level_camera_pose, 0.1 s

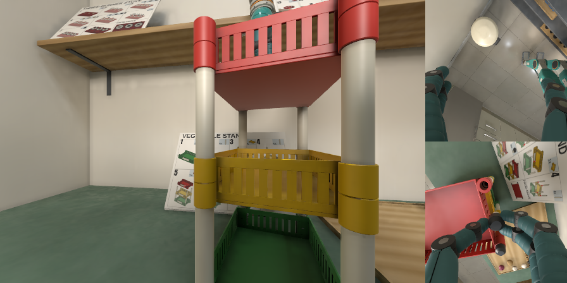R 131 -189 426, 1 100 0, 49 0 87, 13, tips 0 -17 145, 12 14 146, -12 11 146. L -522 -27 -214, 0 100 0, 89 0 45, 126, tips 0 75 145, 12 -74 147, -12 -74 147. Base. Head -27 0. Camera 1089, 0 0 100, 100 0 0
R533453356501600500549500587013t500500500i500500500m500500500 L369493196500600500589500545126t500500500i500500500m500500500 B500500500 E500500

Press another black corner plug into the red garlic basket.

R523453357501600501548499588000t500518493i500483493m500487494
